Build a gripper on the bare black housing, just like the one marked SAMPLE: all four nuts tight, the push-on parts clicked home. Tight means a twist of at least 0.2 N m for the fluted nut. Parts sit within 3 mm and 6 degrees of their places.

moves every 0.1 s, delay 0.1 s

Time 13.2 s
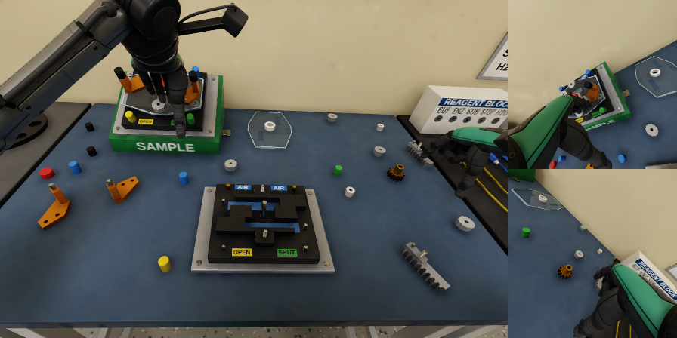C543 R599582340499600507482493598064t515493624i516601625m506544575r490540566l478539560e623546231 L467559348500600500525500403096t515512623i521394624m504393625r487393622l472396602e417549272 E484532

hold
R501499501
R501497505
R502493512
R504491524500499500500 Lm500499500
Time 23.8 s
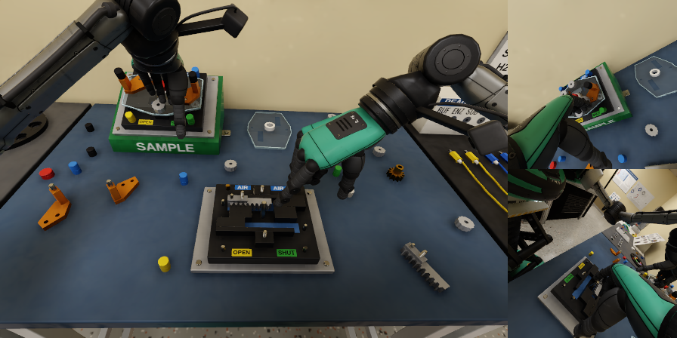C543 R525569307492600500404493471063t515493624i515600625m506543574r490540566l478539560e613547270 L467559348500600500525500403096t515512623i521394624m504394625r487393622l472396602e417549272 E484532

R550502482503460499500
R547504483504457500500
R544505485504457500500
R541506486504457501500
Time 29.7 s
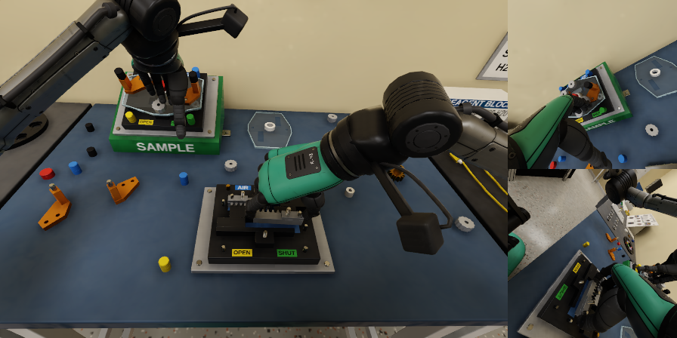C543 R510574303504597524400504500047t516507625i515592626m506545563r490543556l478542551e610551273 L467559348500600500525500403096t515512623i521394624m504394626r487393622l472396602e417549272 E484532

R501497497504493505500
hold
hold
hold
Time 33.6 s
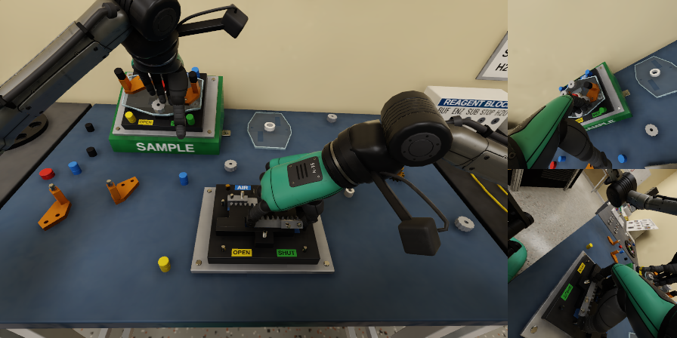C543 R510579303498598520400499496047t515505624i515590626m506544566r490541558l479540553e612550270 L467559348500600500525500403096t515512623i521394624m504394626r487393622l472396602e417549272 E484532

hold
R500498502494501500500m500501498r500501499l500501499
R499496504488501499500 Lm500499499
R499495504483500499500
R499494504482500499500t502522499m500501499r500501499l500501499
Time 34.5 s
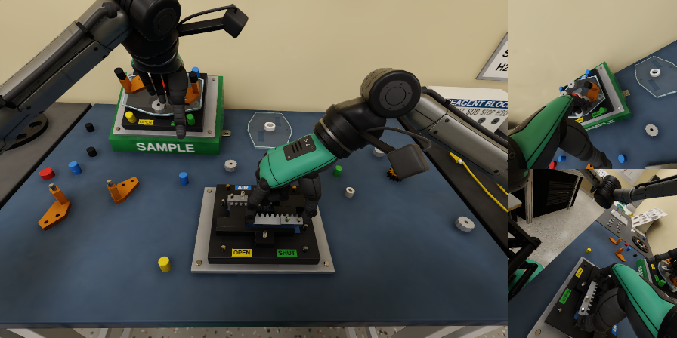C543 R510577304500599486400500497047t516506625i515592626m506545563r490542556l478542551e604557277 L467559348500600500525500403096t515512623i521394624m504394625r487393622l472396602e417549272 E484532

R500499504483500500500
R500500504484500499500 Lm500500501
R500500503490500499500
R500500501496500500500
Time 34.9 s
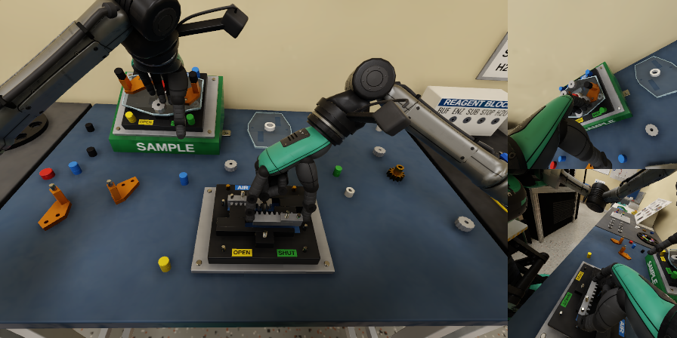C543 R510576305501593463400499497047t516506625i515592626m506545562r490542556l478542551e599560282 L467559348500600500525500403096t515512623i521394624m504394625r487393622l472396602e417549272 E484532

hold
hold
R501500499500499500500 Lm500499499
R502501499499499501500
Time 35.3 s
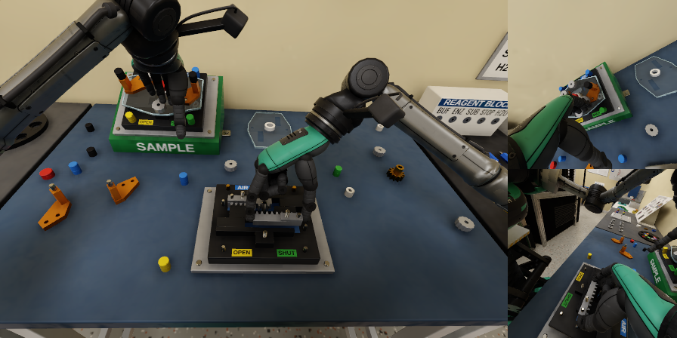C543 R510576305501591460400499496047t516506625i515592626m506545562r490542556l478542551e598561282 L467559348500600500525500403096t515512623i521394624m504394626r487393622l472396602e417549272 E484532

R502501500
R501501500
R500501499
R500501498
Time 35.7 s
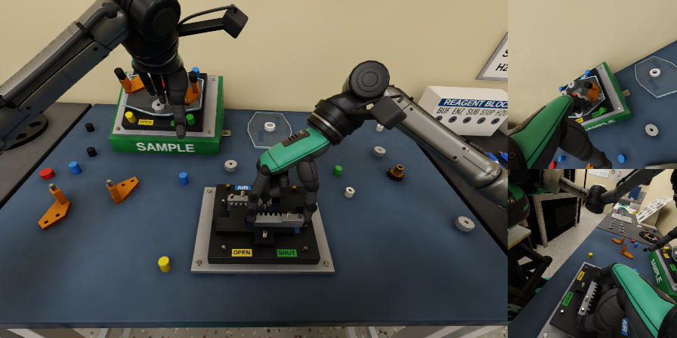C543 R511577305500591459400498496047t516506625i515592626m506545562r490542556l478542551e598561281 L467559348500600500525500403096t515512623i521394624m504394625r487393622l472396602e417549272 E484532

R500501499499500500500
R500501500498500500500t500521498r500501500 Lm501499500
hold
hold
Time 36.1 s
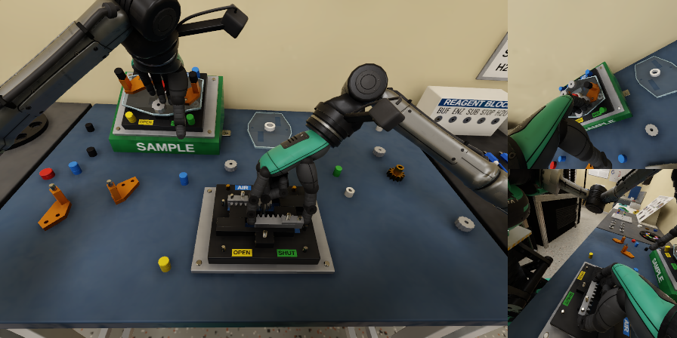C543 R511578304500590457400498496047t515506625i515592626m506545562r490543556l478542551e598561281 L467559348500600500525500403096t515512623i521394624m504394625r487393622l472396602e417549272 E484532

hold
R500501500499500500500
R500502500
hold
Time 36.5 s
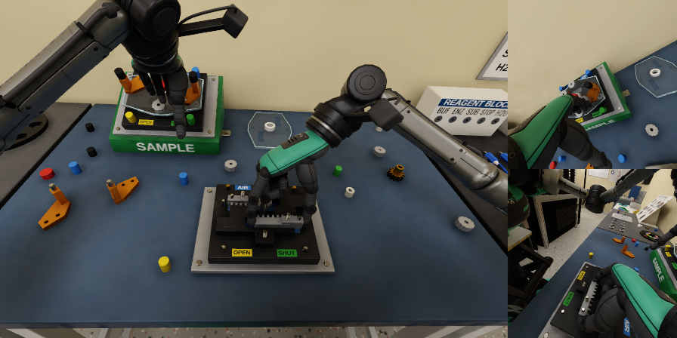C543 R511578305500590456400498496047t514506625i515592626m506545562r490543556l478542551e598561281 L467559348500600500525500403096t515512623i521394624m504394625r487393622l472396602e417549272 E484532

R500500500
Lm500499500
hold
Rt502516499i501485500
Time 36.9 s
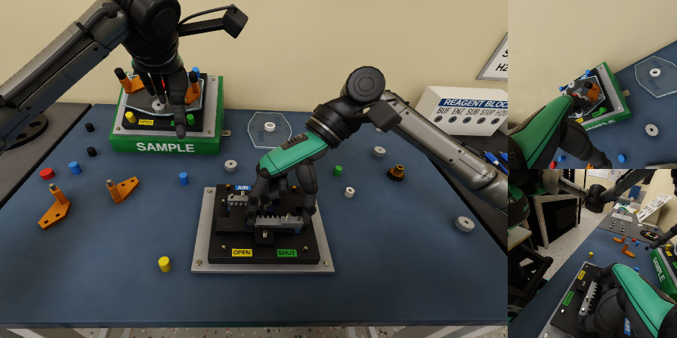C543 R511578305500590456400498496047t514506625i515592626m506545562r490543556l478542551e598562281 L467559348500600500525500403096t515512623i521394624m504394625r487393622l472396602e417549272 E484532

R500499500500499500500t500505500i500495500
Rt500499500i500501500
R500499500500499500500t500499500
Rt500498500i500501501
Rt500496500i500503500m500500501r500499501l500500501
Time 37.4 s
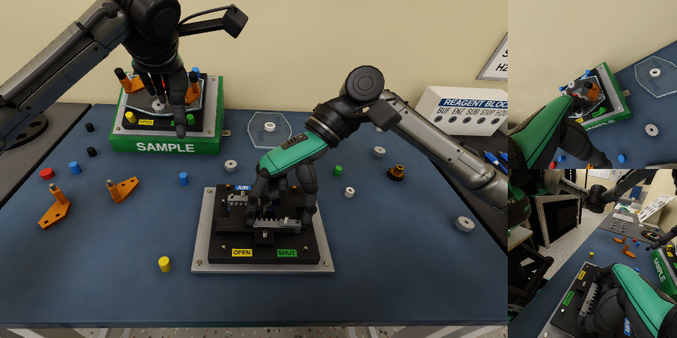C543 R511578305501590456400498495049t514505625i515593626m506545562r490543556l478542551e598562282 L467559348500600500525500403096t515512623i521394624m504394625r487393622l472396602e417549272 E484532

R500500500t500492500i500504500m500499505r500498504l501498504
R500499500m500498507r500499503l500499503
R500490500i501500500m500498508r500499506l500499504
R500481500t501498500m500500506l500500503
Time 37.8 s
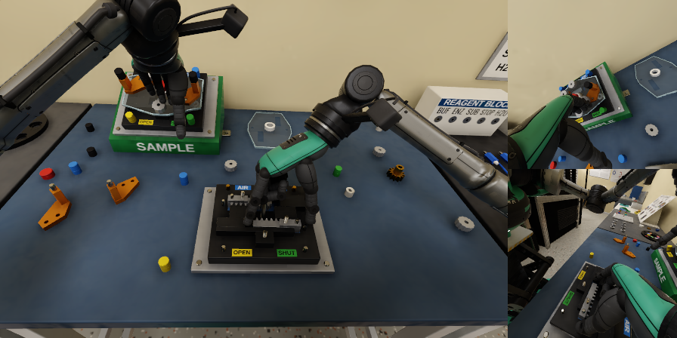C543 R511578305501590456400498495058t514497625i514598626m506544568r490542559l478540554e598562282 L467559348500600500525500403096t515512623i521394624m504394625r487393622l472396602e417549272 E484532

R500476500m500500504l501500503
R500477500i500501499r500500502
R500485500m500500501r500500502l500500502
R500494500m500500501
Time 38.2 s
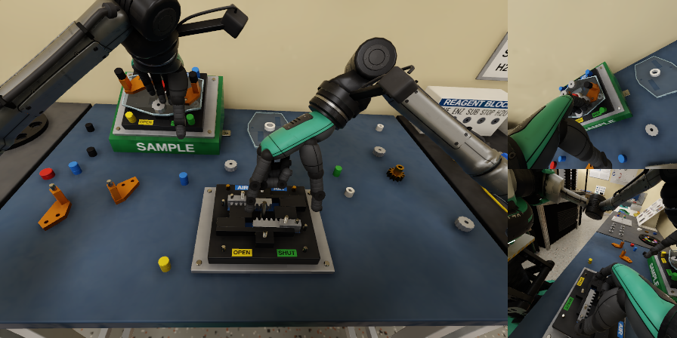C543 R511569305501590456400498494059t515496625i515597626m506543573r490541564l478540557e597560284 L467559348500600500525500403096t515512623i521394624m504394625r487393622l472396602e417549272 E484532

Rr500500502
Rr500499501l501499501
Rl501499501
Rt500499500i501501500m500500504
Rt500497500i504504500m499505523
Rt500494499i507507499m498528544
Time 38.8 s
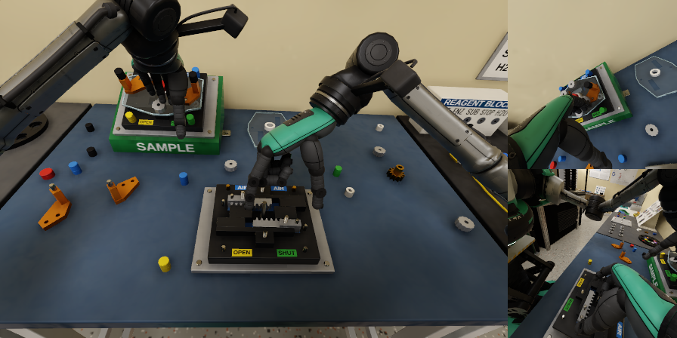C543 R511568305501590456400498494060t515495625i516598625m506543577r490540566l479539559e596559284 L467559348500600500525500403096t515512623i521394624m504394625r487393622l472396602e417549272 E484532

Rt500494498i507507499m498552543
Rt500495499m499555525 Lm500499499
Rm503534506
Rm502516500
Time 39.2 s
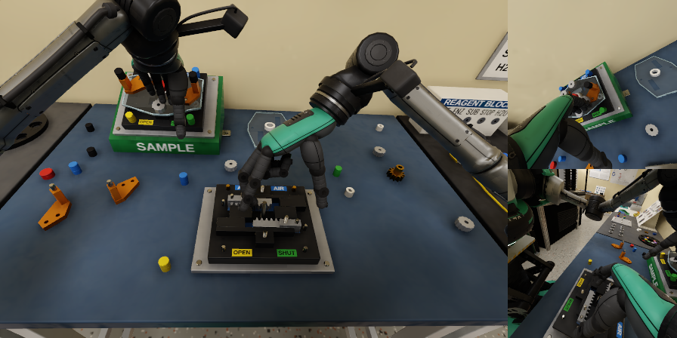C543 R511568305501590456400498494096t515488623i523606624m504597626r490540566l479539559e596559284 L467559348500600500525500403096t515512623i521394624m504394625r487393622l472396602e417549272 E484532

hold
hold
Lm500499500
R501499500500501500500t500508502i500497501m500497500 L500498500
R508499504501506500500t500513501i500492501m500491500 L500492500m500499501e498492502
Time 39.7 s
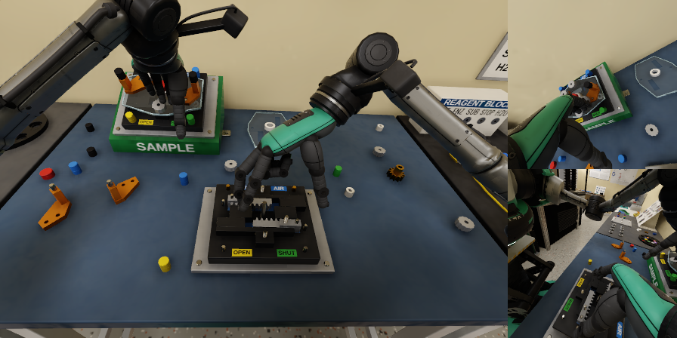C543 R511568305501590456400498495096t515488623i524606624m506606625r490540566l479539559e596559284 L467559348500600500525500403096t515512623i521394624m504394625r487393622l472396602e417549272 E484532

R517499508503513500500t500516501i500489501m500488500e525487483 L499483499e496483502
R531499515505524500500t500512500i500488500m500488500e543473465 L493472494500501500500e491481500
R541498521507533500500t500511500i500489500m500488500 L486466486500502500500m500501500
R543499521507535499500t500512500i500489500m500488500 L478474479500502500500
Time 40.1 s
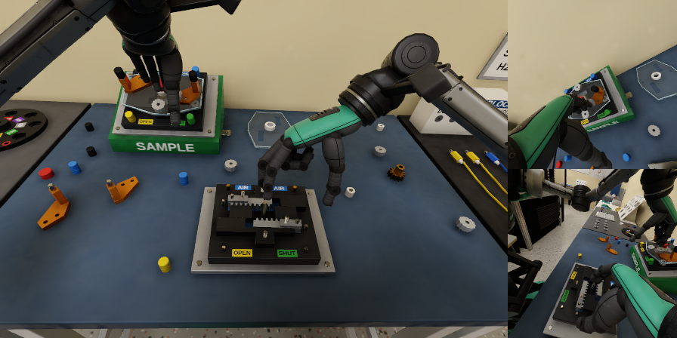C543 R519568309491592462402498519072t515505624i523592625m506592625r490540566l479539559e606554277 L465551347500600500524500403096t515512623i521394624m504393626r487393622l472396602e415544272 E484532

R537499519507532498500t500512500i500488500m500488500 L472485476500503500500
R534499519507531497500t500511500i500489500m500488500e518410450 L468494475500503500500
R540500523507535496500t500509500i500488500m500488500e504415449 L463497471500504500500e463502474
R549499527508541495500t500509500i500488500m500488500e493427451 L458499466499504500500e456499466
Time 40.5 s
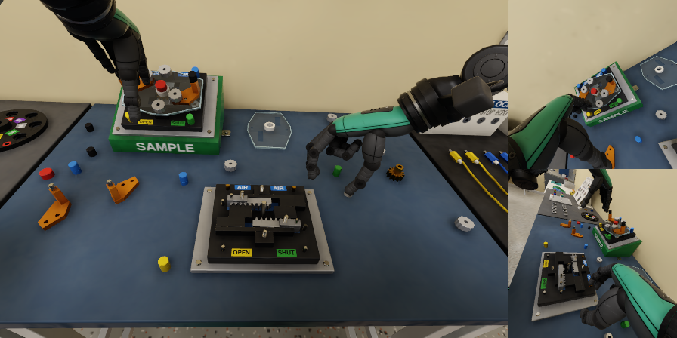C543 R535568318479595478421497561043t515519624i523577626m506577625r490540566l479539559e620524255 L454545337500600501520501402096t515512623i521394624m504394625r487393622l472396602e406544268 E484532

R553501527507545493500t500501500i500498500m500499500 L455501462499505500500e456502460
R551502527507544492500t501509498i500495499m500496499r500500498l500500499 L457503463499505500500e462507458
R540502523505535493500t500502500i500497500m500497500r499500500l500500501 L465505470499504500500
R528502518503526494500t500504499i500496499m500496499l500499500 L474505478499503500500
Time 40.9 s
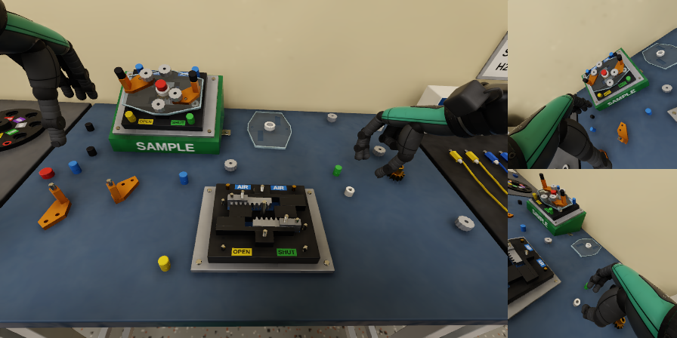C543 R556569330481598499469495595027t516527624i524569625m506569625r490540565l479539559e613494240 L436546323500600501514501401096t515512623i521394624m504394625r487393622l472396602e388545253 E484532

R524503516502522495500t501510497i499493498m500494498r500501498l500500498e444446515 L479506483499502500500
R523504515501522495500t500501500i500499500m500499500r500500501l501500500e452461518 L480506484499502500500
R529506518501527494500t500506499i500497500m500497500r500500499l500500499e490495517 L479509483499502500500
R537509523501534492500t499494502i501503501m500502501r500500502l500500501e525525518 L479511482500503500500
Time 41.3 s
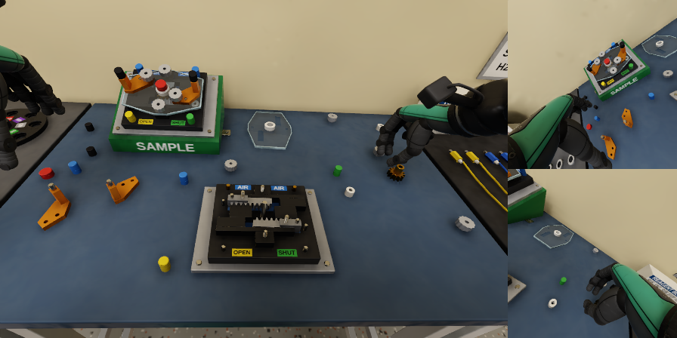C543 R566571336489599504501496600017t516532623i523564625m506565624r490540565l479539559e594474245 L427548316500600500511500401096t515512623i521394624m504394625r487393622l472396602e381547241 E484532

R538513524502533493500l500500501e537540521 L484512485
R530518518501527495500e527537524 L492512491
R517519511500516497500e514524520 L496508497
R506516504500507498500
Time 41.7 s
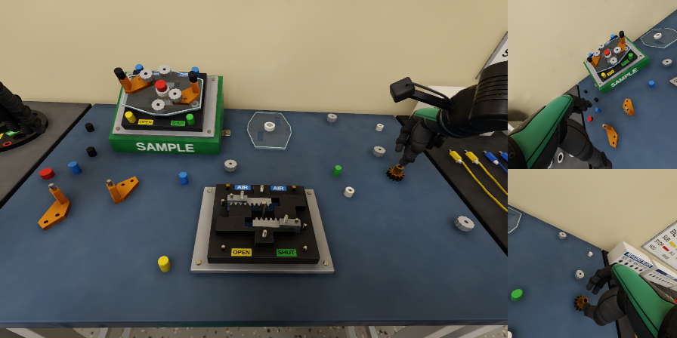C543 R579578344500600507540494591023t515528624i524566625m506566625r490540566l479539560e604485253 L421553311500600500508500400096t515512623i521394624m504394625r487393622l472396602e376548229 E484532

R501510500
hold
hold
hold
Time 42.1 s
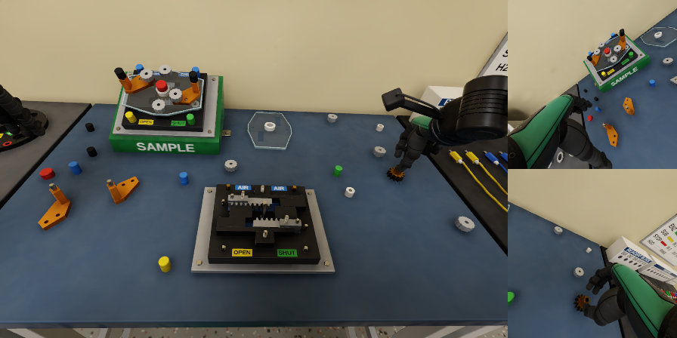C543 R580581345501600507542493590023t515528624i524566625m506566625r490540566l479539560e606489256 L421554311500600500509500400096t515512623i521394624m504394625r487393622l472396602e376548229 E484532

R501507499499501501500t500502500
R501513499t500505500i500496500m500496500 L500500500
R502513499
R501508500t500504500i500496500
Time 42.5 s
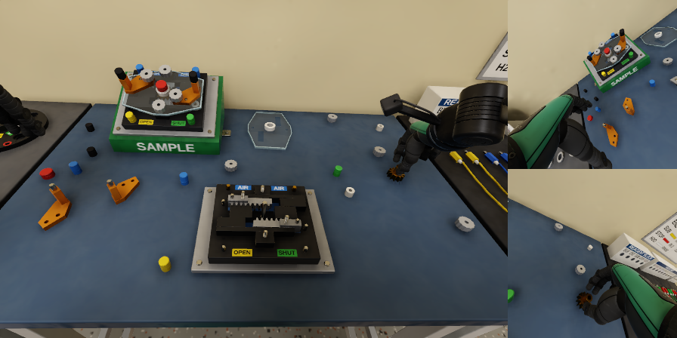C543 R581585345501600506543494590018t515531624i524565625m506564625r490540566l479539560e607491257 L421554311500600500509500400096t515512623i521394624m504394625r487393622l472396602e376548229 E484532

R500504499t500504500i500496500m500496500
Rt500504500i500496500
Rt500504500i500496500m500496500
Rt500499500i500496500m500501500
